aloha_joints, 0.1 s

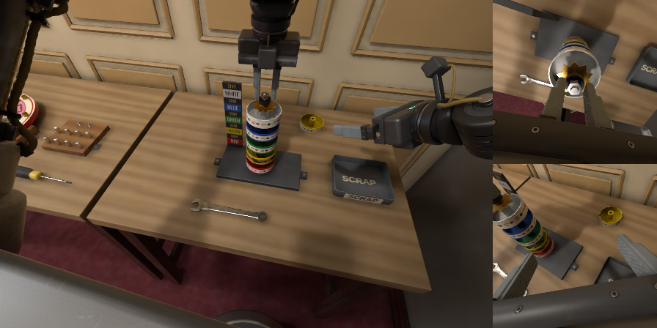R joints 82 43 -63 127 -65 -24 -60, 558 -116 250, 59 57 -57, 69 -72 0, 110. L joints 132 2 -130 82 -59 46 -5, 571 95 276, 0 0 -100, 13 -99 0, 25. Torso joints 696. Base. Head 15 50. Camera 124 20 568, 62 17 -77, 26 -97 0
[2.296, 0.043, -2.265, 1.426, -1.030, 0.804, -0.090, 0.23, 1.438, 0.752, -1.099, 2.211, -1.137, -0.416, -1.043, 1.00, 0.696, 0.000, 0.000, 0.000, 0.261, 0.876]

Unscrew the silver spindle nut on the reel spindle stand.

[2.304, 0.039, -2.280, 1.428, -1.010, 0.813, -0.609, 0.23, 1.439, 0.752, -1.099, 2.211, -1.138, -0.415, -1.042, 1.00, 0.696, 0.000, 0.000, 0.000, 0.260, 0.876]
